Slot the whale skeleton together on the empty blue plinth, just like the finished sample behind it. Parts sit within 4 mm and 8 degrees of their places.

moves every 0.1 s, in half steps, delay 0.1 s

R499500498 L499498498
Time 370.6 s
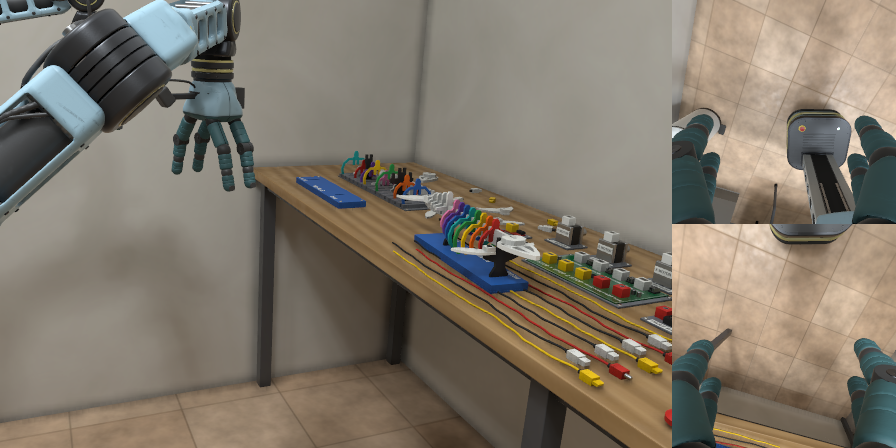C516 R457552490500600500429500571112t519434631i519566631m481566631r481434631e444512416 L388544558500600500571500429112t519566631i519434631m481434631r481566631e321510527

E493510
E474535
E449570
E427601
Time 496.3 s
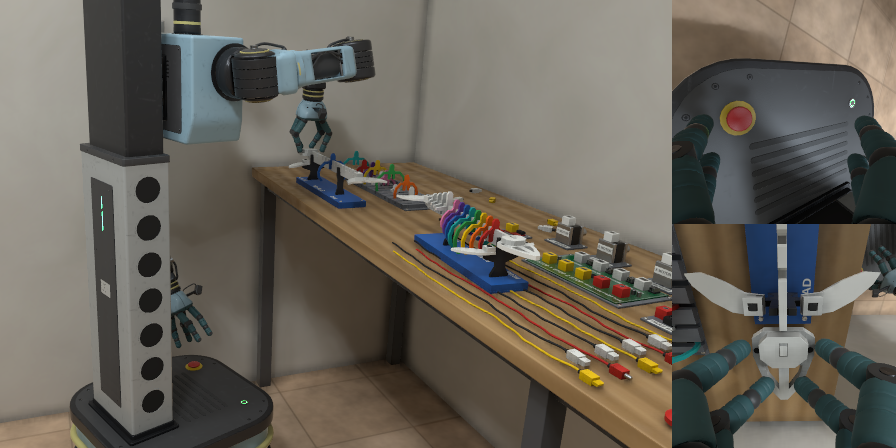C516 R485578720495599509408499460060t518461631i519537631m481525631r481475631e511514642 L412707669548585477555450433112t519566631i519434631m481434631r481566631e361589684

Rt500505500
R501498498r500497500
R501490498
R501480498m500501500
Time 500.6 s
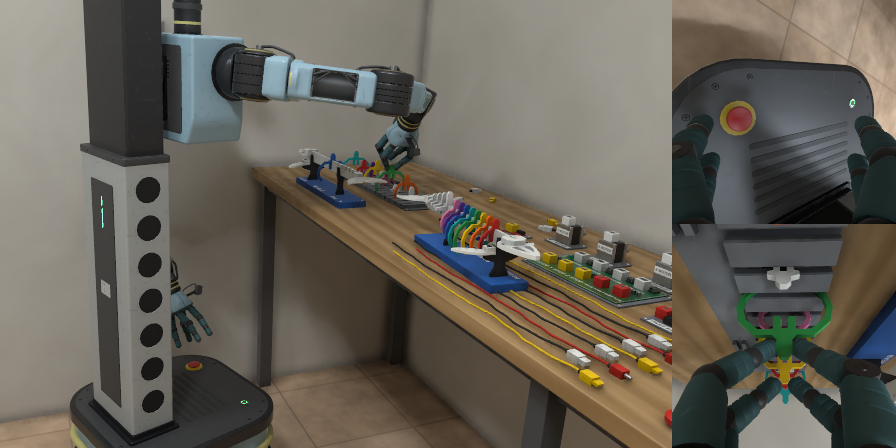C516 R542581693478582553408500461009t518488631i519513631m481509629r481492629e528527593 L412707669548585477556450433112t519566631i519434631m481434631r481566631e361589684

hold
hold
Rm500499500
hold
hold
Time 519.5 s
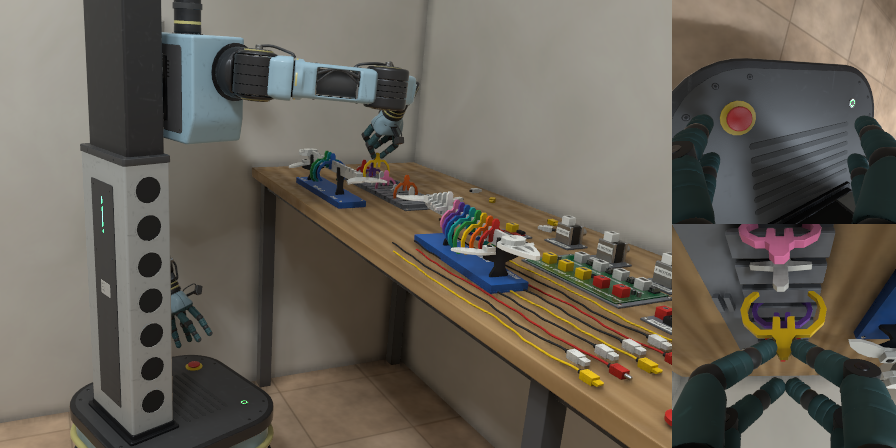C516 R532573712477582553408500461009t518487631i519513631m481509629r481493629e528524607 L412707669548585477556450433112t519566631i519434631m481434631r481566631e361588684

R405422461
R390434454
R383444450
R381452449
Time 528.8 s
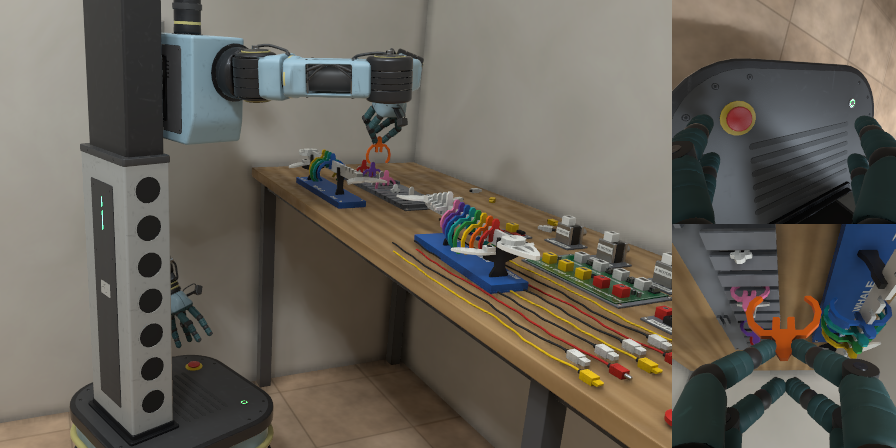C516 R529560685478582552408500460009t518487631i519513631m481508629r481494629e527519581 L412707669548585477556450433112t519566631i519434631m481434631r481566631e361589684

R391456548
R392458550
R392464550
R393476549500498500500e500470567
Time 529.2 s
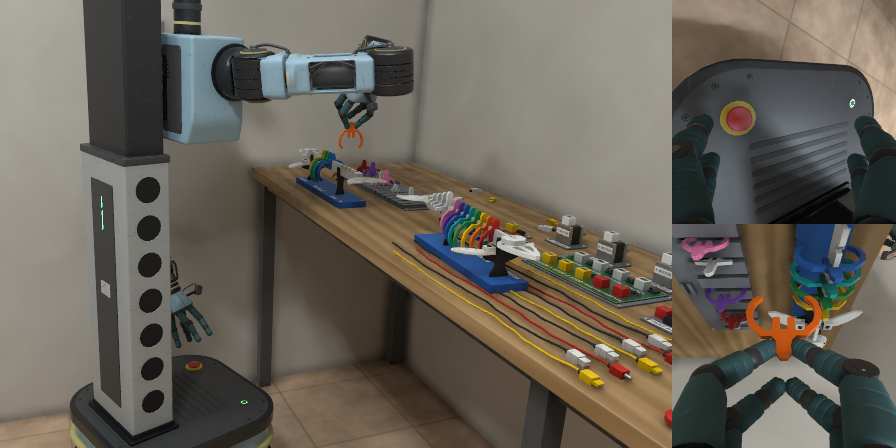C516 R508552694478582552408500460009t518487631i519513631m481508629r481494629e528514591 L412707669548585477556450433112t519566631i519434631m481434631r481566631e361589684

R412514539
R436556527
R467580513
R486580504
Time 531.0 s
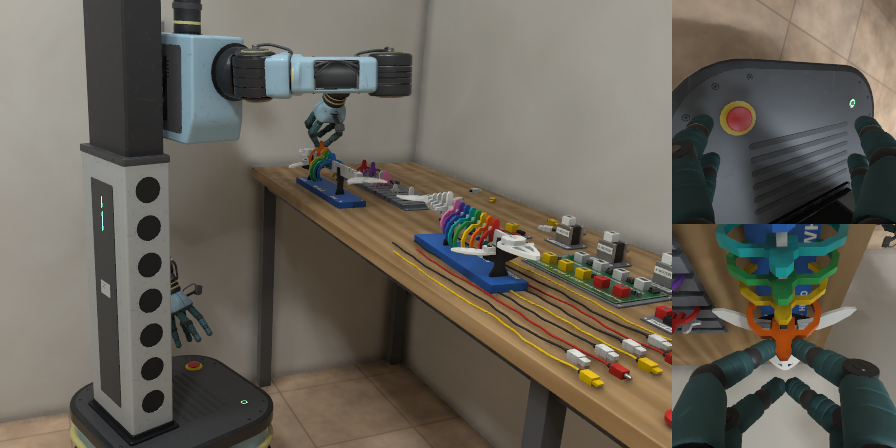C516 R493569701477582553408500460009t518487631i519513631m481508629r481494629e529519600 L412707669548585477556450433112t519566631i519434631m481434631r481566631e361589684

R498512499
R498512499
R498512499
R498514499
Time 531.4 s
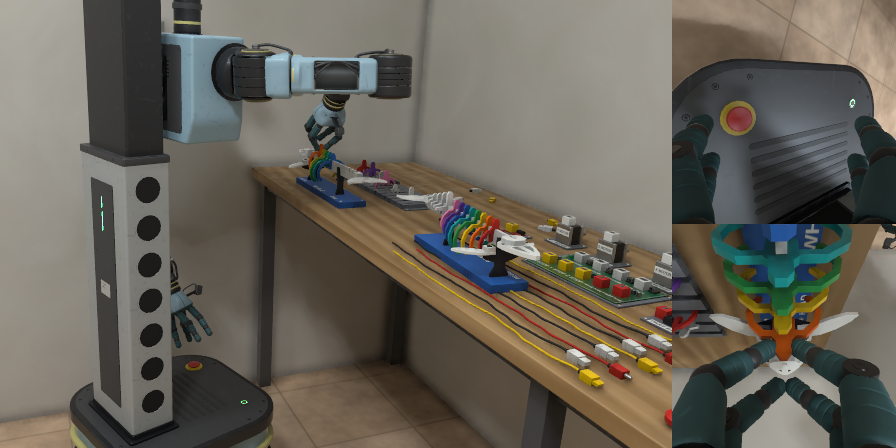C516 R493571701477582553408500460009t518487631i519513631m481508629r481494629e529520600 L412707669548585477556450433112t519566631i519434631m481434631r481566631e361589684

R498514499
hold
R498504499
hold
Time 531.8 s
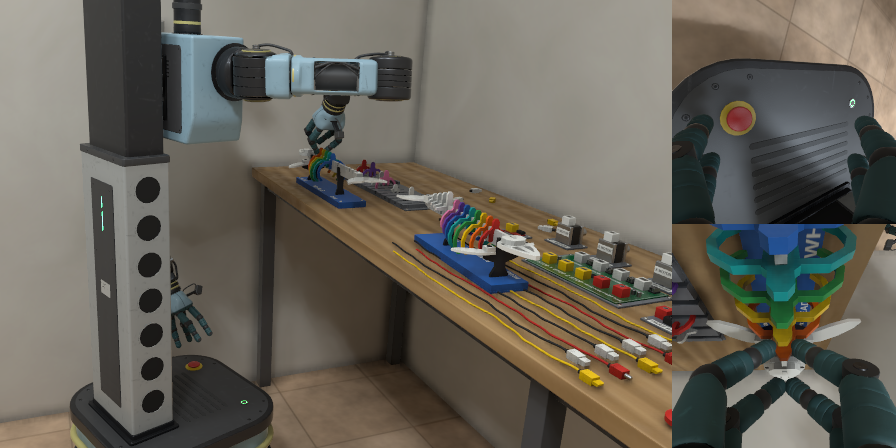C516 R493574701477582553408500460009t518487631i519513631m481508629r481494629e529521600 L412707669548585477556450433112t519566631i519434631m481434631r481566631e361589684

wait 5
Rt500503499i500495498r500501499
Rt500501500i500499500m500499500r500501500
Rt500498500i500502500m500502500r500498500
Rt500496500i500504500m500504500r500496500
Rt500493500i500507500m500508501r500490501
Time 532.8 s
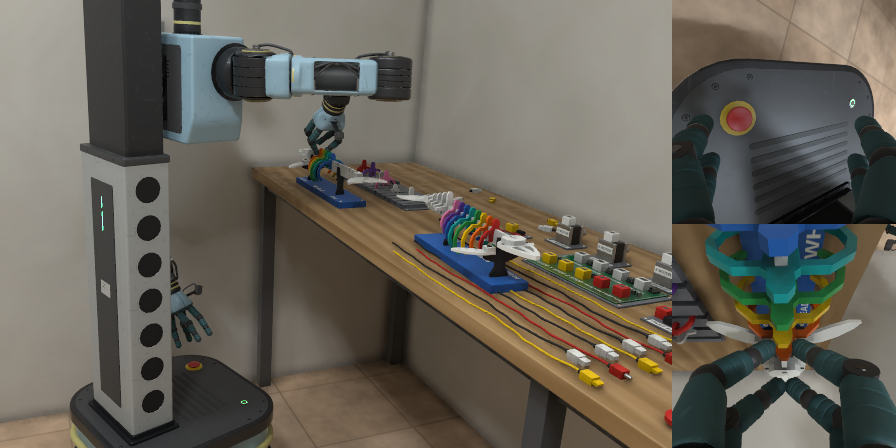C516 R493574701477582553408500460011t518487631i519514631m481509629r481494629e529521600 L412707669548585477556450433112t519566631i519434631m481434631r481566631e361589684

Rt500488500i500512500m500514501r500483501
Rt500491500i500510500m500513501
Rm500510501r500489501
hold
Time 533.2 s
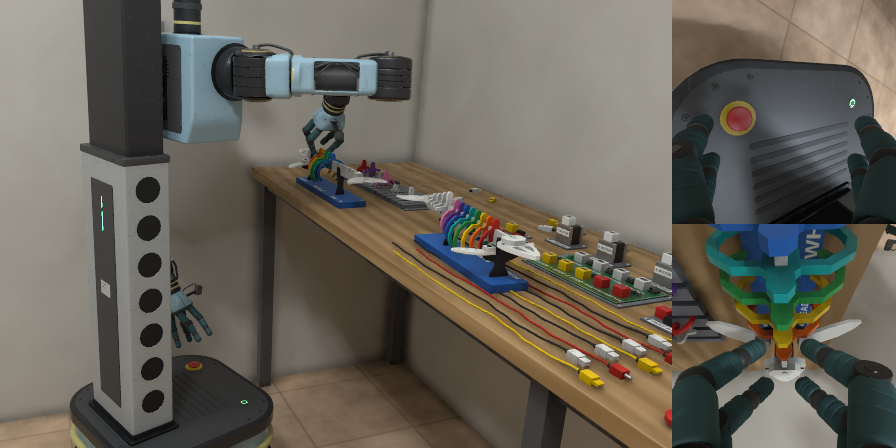C516 R493574701477582553408500460031t518476631i519523631m481520630r481480630e529521600 L412707669548585477556450433112t519566631i519434631m481434631r481566631e361589684

Ri500501500
R498494499r500498500
R499484497m500501500
R503468499
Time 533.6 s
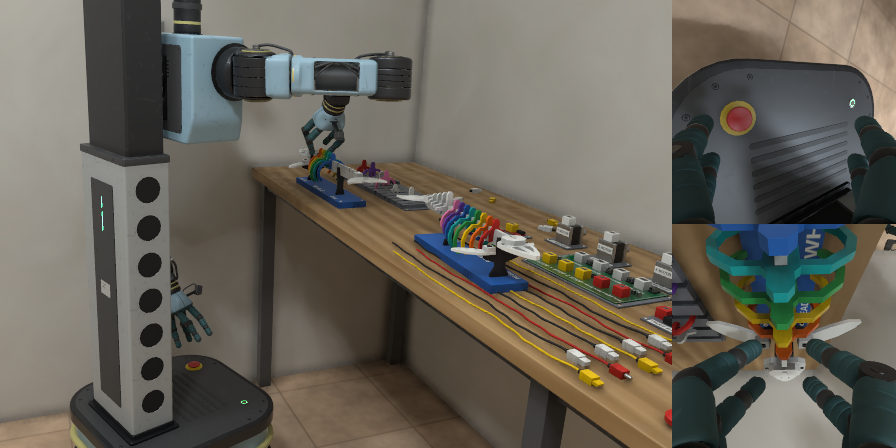C516 R493574701477582553408500460035t518475631i519526631m481525631r481475631e529521600 L412707669548585477556450433112t519566631i519434631m481434631r481566631e361589684

R511444504e498474499
R529434514
R561454531
R590488543
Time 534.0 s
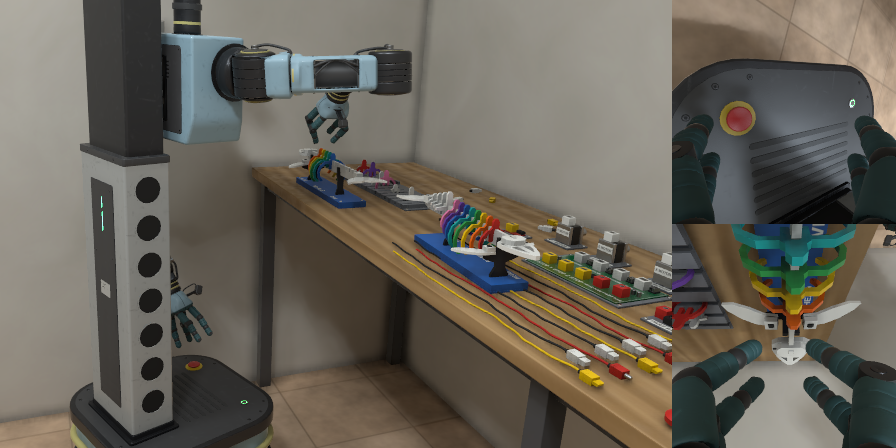C516 R496565703477582553408500460035t518475631i519526631m481525631r481474631e528517600 L412707669548585477556450433112t519566631i519434631m481434631r481566631e361589684

R610520553
R617536554500500500500
R615544553
R608546549
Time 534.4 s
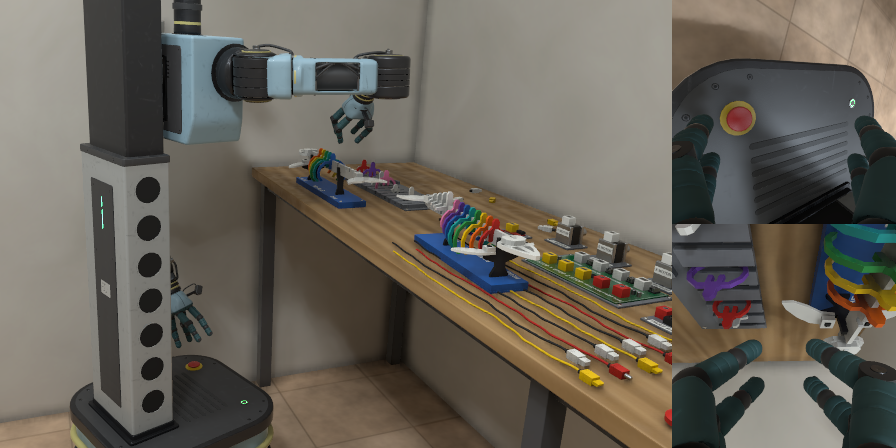C516 R515568712476582552408499460035t518475631i519526631m481525631r481474631e528520605 L412707669548585477556450433112t519566631i519434631m481434631r481566631e360589684

R590548541
R566548529
R537542517
R515532506
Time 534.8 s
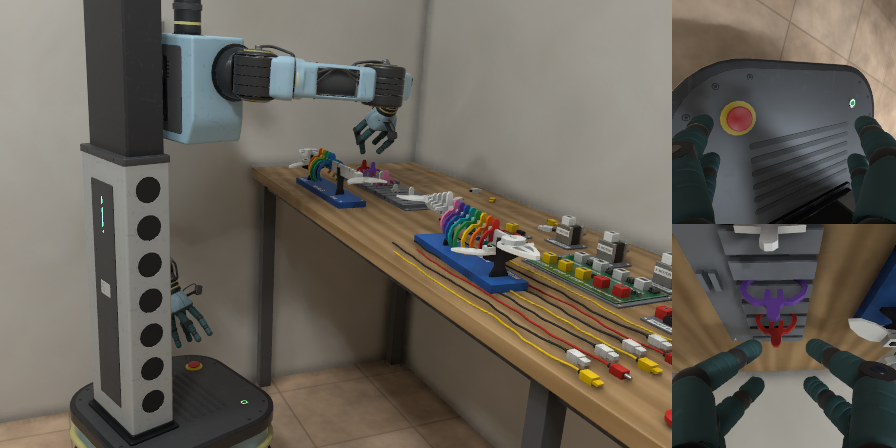C516 R529576718476582552409499460035t518475631i519526631m481525631r481474631e526525614 L412707669548585477556450433112t519566631i519434631m481434631r481566631e360589684

hold
R499508497
hold
hold
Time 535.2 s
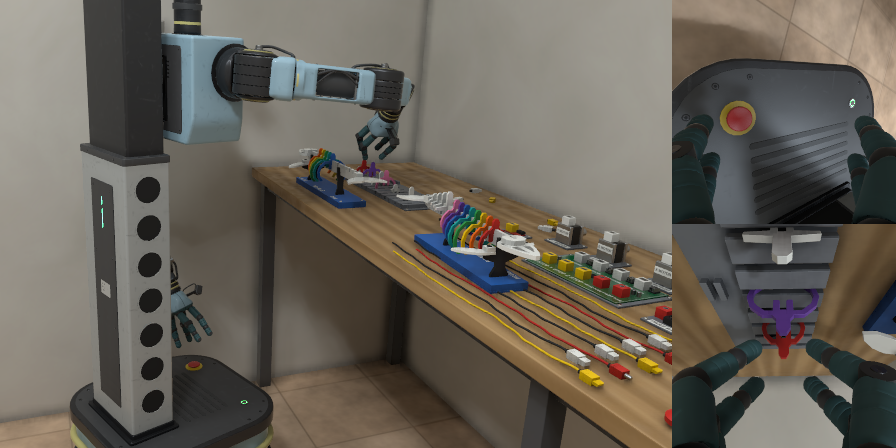C516 R531579719477582552408500460035t518475631i519526631m481525631r481474631e526527616 L412707669548585477556450433112t519566631i519434631m481434631r481566631e360589684

hold
R497510501t500508500i500491500m500492500r500508500
R497522501t500512500i500487500m500488500r500512500
R497530501t500512500i500487500m500488500
R498532499t500503500i500497499m500497500r500503500
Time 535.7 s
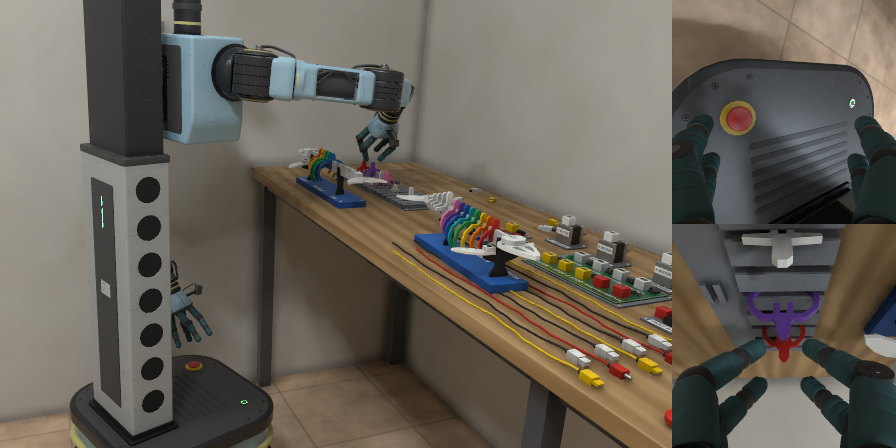C516 R531581719477582552408500460019t518483631i519518632m481518631r481481631e526529616 L412707669548585477556450433112t519566631i519434631m481434631r481566631e360589684

R498522499t500504498i500493497m500493498r500507498
Rt500503500i500496500m500496500r500504500
Rt500503499i500495499m500496499r500504499
Rt500504499i500494498m500496498r500504498
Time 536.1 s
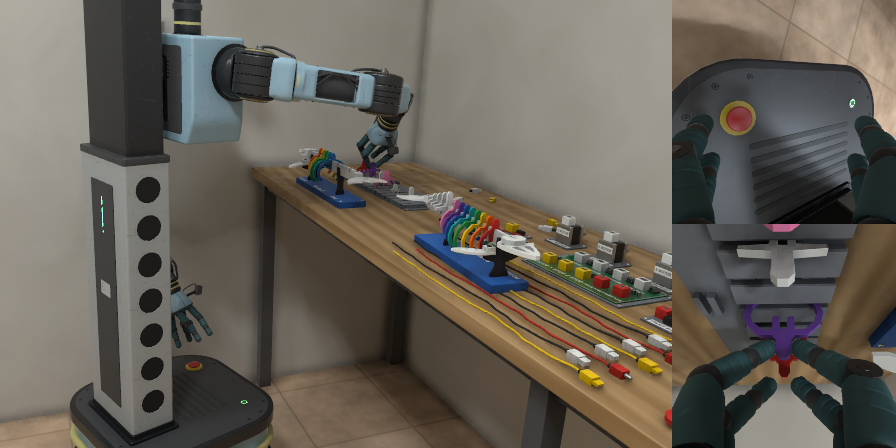C516 R531585719477582552408500460010t518487631i519513631m481512630r481488630e526530616 L412707669548585477556450433112t519566631i519434631m481434631r481566631e360589684

hold
Rt500505499i500493498m500496499r500504499
Rr500502500
hold
hold
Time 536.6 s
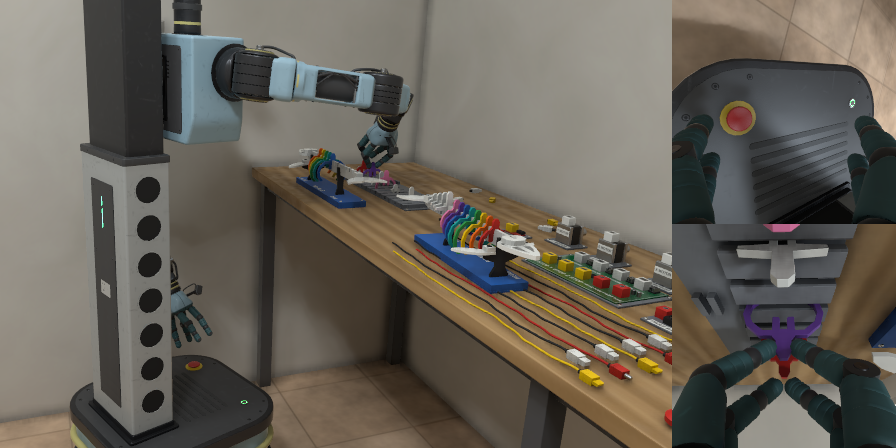C516 R531585719477582552408500460009t518487631i519512631m481507629r481492629e526530616 L412707669548585477556450433112t519566631i519434631m481434631r481566631e360589684

R498488499
R499474497
R496446495
R491422488
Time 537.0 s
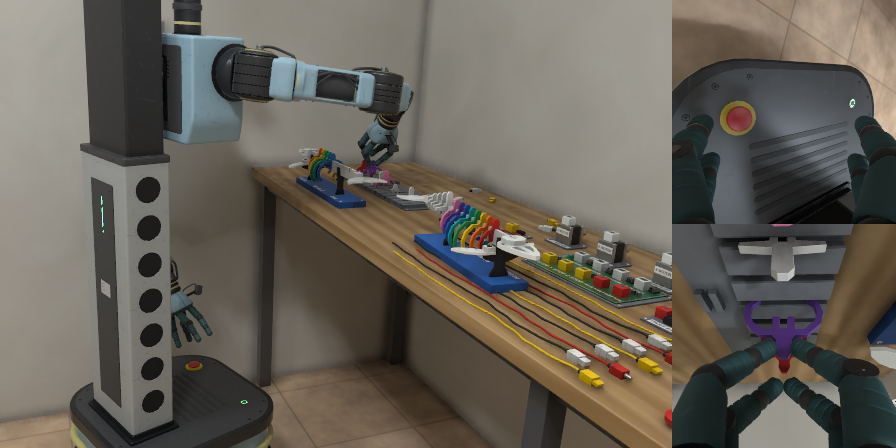C516 R531581719477582552408500460009t518488631i519513631m481507629r481492629e526528616 L412707669548585477556450433112t519566631i519434631m481434631r481566631e360589684

R479404469
R466398450e513450443
R453408429500498500500e513452426
R443418416
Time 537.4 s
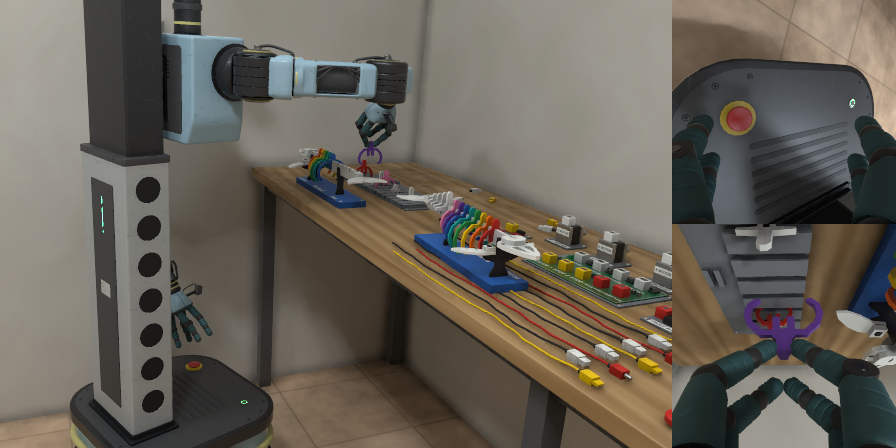C516 R527567714478582553408500461009t518488631i519513631m481507629r481492629e527523610 L412707669548585477556450433112t519566631i519434631m481434631r481566631e360589684

R435432404
R431442400
R429454396
R427468395
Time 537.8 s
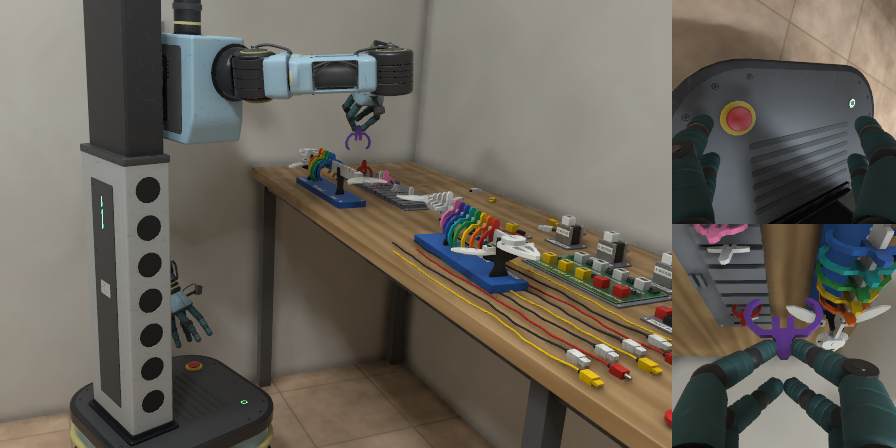C516 R516555698478582553408501460009t518488631i519513631m481507629r481492629e528517595 L412707669548585477556450433112t519566631i519434631m481434631r481566631e360589684

R431502400499498502500
R440534412
R457562438
R474570464
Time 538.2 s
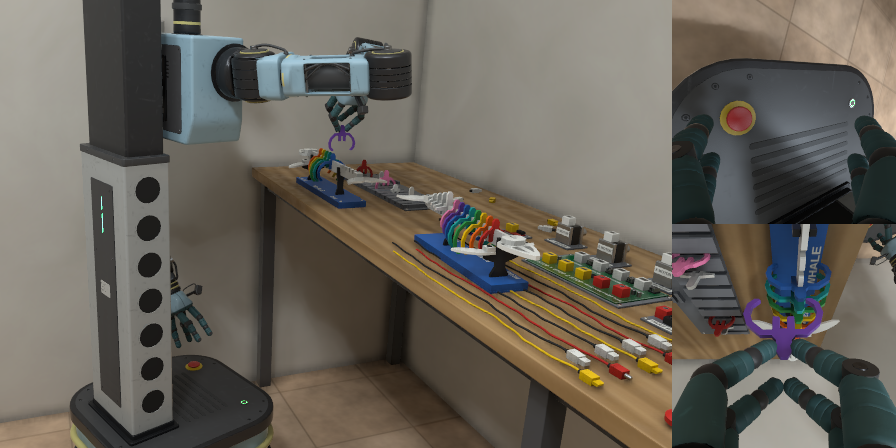C516 R505558680477581553408501460009t518488631i519513631m481507629r481492629e525518576 L412707669548585477556450433112t519566631i519434631m481434631r481566631e360589684

R487560486
R494542494
R497522498
hold
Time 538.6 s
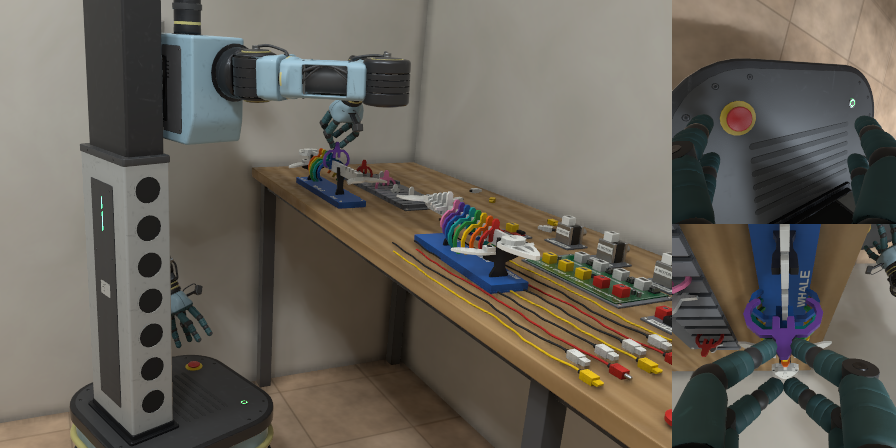C516 R503566679477582553409500460009t518488631i519513631m481507629r481492629e525521574 L412707669548585477556450433112t519566631i519434631m481434631r481566631e361589684

hold
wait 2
R498504499
R498508499501500503500
R498512499
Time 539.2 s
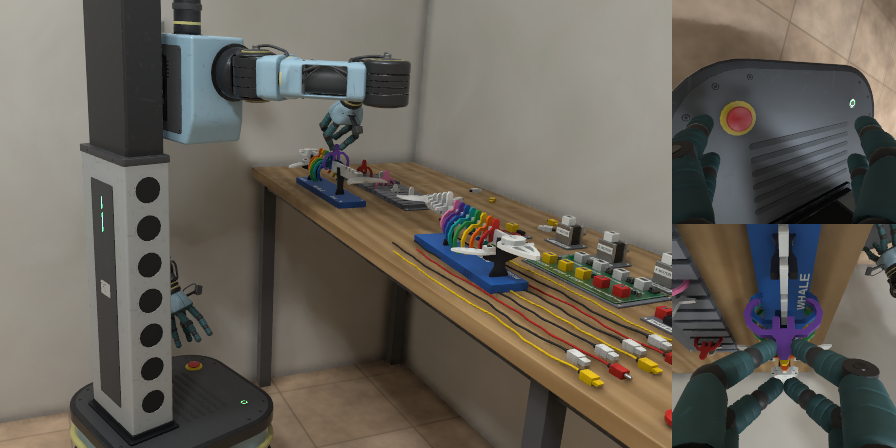C516 R503567679476582553409500460009t518488631i519513631m481507629r481492629e525521574 L412707669548585477556450433112t519566631i519434631m481434631r481566631e361589684

R498512499
R498512499
R498512499
R498512499
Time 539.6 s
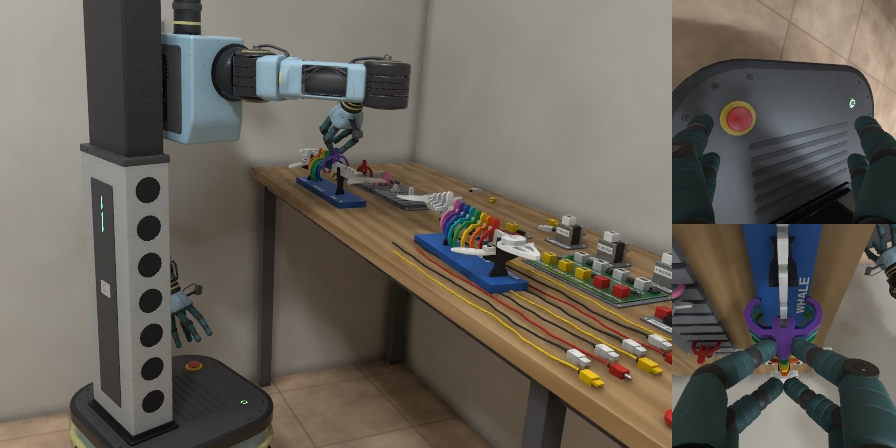C516 R503569679475581553409499460009t518488631i519513631m481507629r481492629e525522574 L412707669548585477556450433112t519566631i519434631m481434631r481566631e361589684

R498512499
R498512499
R498512499
R498514499e500496500
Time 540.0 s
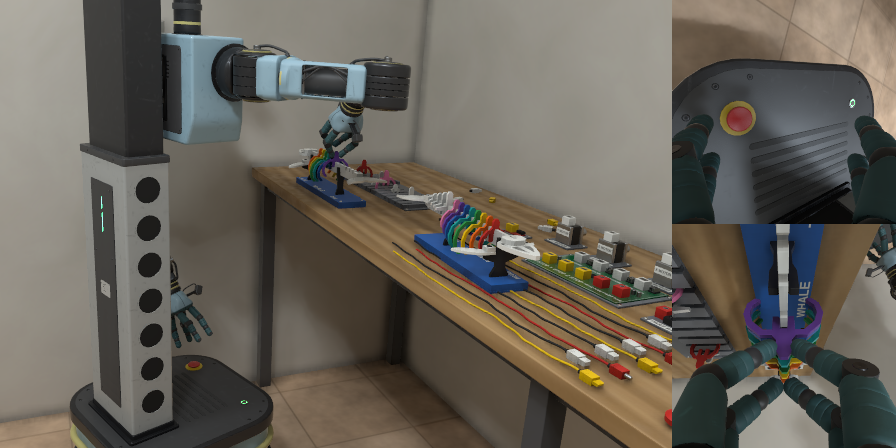C516 R503572678475581553409499460009t518488631i519513631m481507629r481492629e525523574 L412707669548585477556450433112t519566631i519434631m481434631r481566631e361589684

R498512499
R498508499
hold
hold
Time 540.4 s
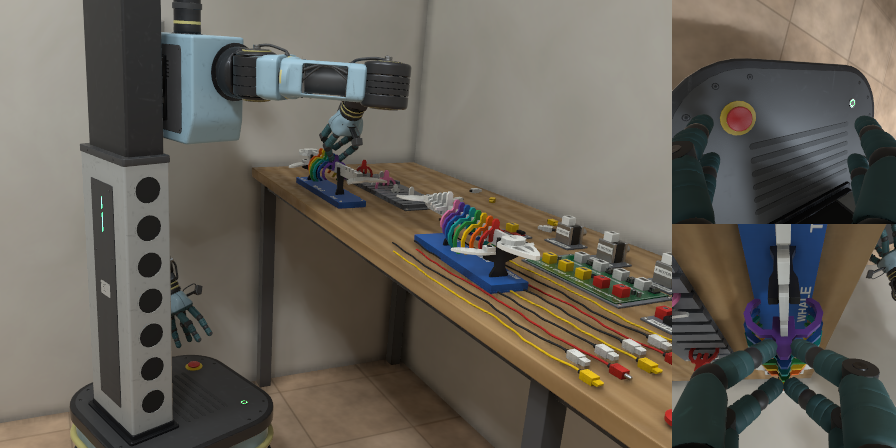C516 R503574678475581553409499460009t518488631i519513631m481507629r481492629e525522574 L412707669548585477556450433112t519566631i519434631m481434631r481566631e361588684

hold
Rt500502500i500496499
Rt500500499i500500499
Rt500498500i500502500m500502500r500498500
Rt500496500i500504500m500505500r500495500
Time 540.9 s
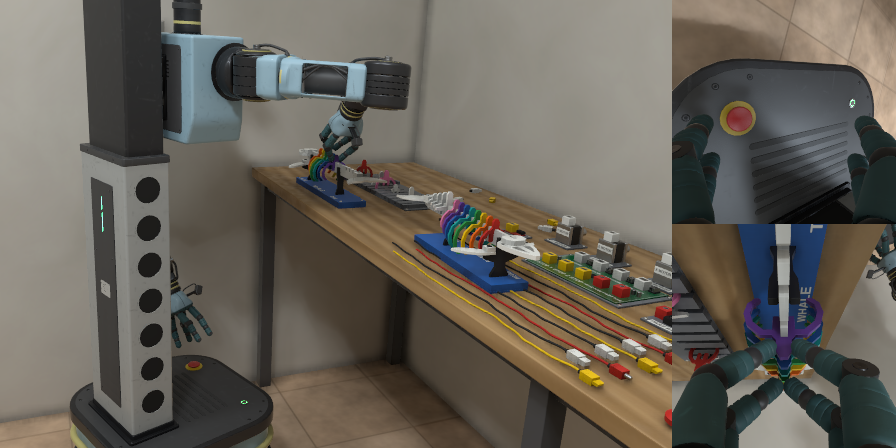C516 R503574678475581553409499460011t518487631i519514631m481507629r481492629e525522574 L412707669548585477556450433112t519566631i519434631m481434631r481566631e361588684

Rt500489500i500510500m500513501r500488501
Rt500488500i500512500m500515502r500486502
Rt500491500i500509500m500513502r500488502
Rt500496500m500509501r500492501
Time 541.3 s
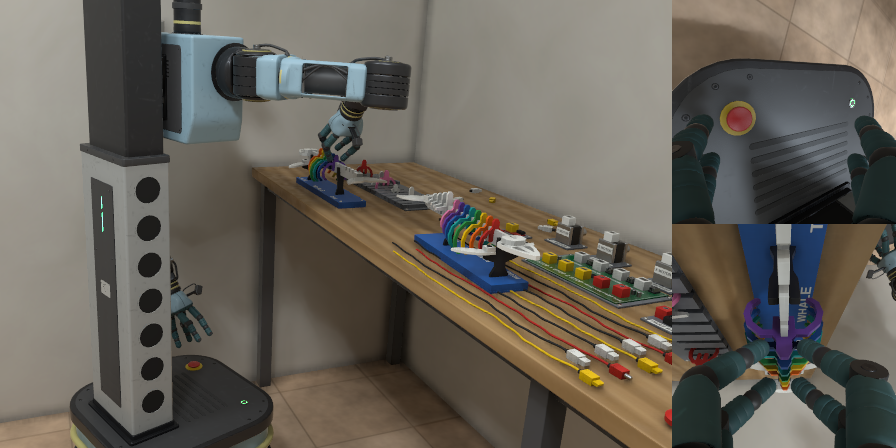C516 R503574678475581553409499460027t518478631i519521631m481516630r481483630e525522574 L412707669548585477556450433112t519566631i519434631m481434631r481566631e361588684

hold
hold
R498492499
R497480498r500499500
